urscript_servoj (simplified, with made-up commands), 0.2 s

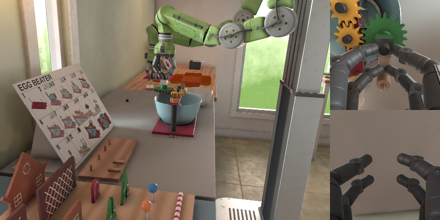R joints 6 19 29 52 137 124 48, 591 -249 951, 0 0 -100, 12 99 0, 35, tips 18 -26 146, 18 26 147, -18 26 147, -18 -26 147. L joints -20 -13 73 48 127 139 -33, 484 48 1026, 0 0 -100, 100 0 0, 16, tips 18 14 146, 18 -17 146, -18 -9 146, -18 7 146. Torso joints 847. Base. Camera 289 1304 1269, 14 -94 -31, -99 -16 3
right: servoj([0.0986, 0.3295, 0.5017, 0.9099, 2.3888, 2.1569, 0.8397])
right: rq_move(184)
right: set_thumb([0.018, -0.026, 0.146])
right: set_index([0.018, 0.026, 0.147])
right: set_middle([-0.018, 0.026, 0.147])
right: set_ring([-0.018, -0.026, 0.147])
left: servoj([-0.3556, -0.2214, 1.2682, 0.8448, 2.2169, 2.4198, -0.5715])
left: rq_move(224)
left: set_thumb([0.018, 0.014, 0.146])
left: set_index([0.018, -0.017, 0.146])
left: set_middle([-0.018, -0.009, 0.146])
left: set_ring([-0.018, 0.007, 0.146])
set_torso([0.847])
set_base([0.000, 0.000, 0.0000])

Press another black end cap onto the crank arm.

right: set_index([0.018, 0.025, 0.147])
left: servoj([-0.3555, -0.2220, 1.2684, 0.8456, 2.2174, 2.4198, -0.5713])
left: rq_move(200)
left: set_thumb([0.018, 0.020, 0.146])
left: set_index([0.018, -0.024, 0.146])
left: set_middle([-0.018, -0.019, 0.146])
left: set_ring([-0.018, 0.018, 0.146])
set_base([0.000, 0.000, -0.0002])
